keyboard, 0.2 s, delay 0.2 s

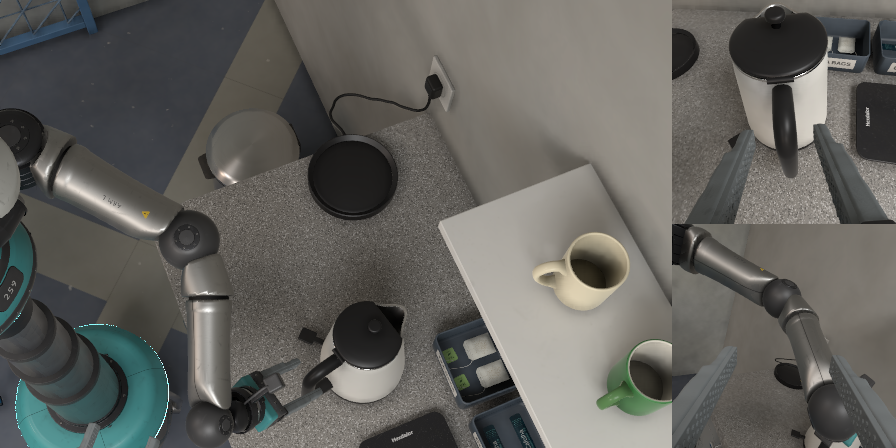R -256 1334 213, 27 8 96, 94 -22 -24, 80. L -13 1571 349, 59 68 44, 59 1 -80, 50. Camera 2689, 2 93 37, 100 -3 0

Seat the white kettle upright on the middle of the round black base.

L> d1 f2 w1
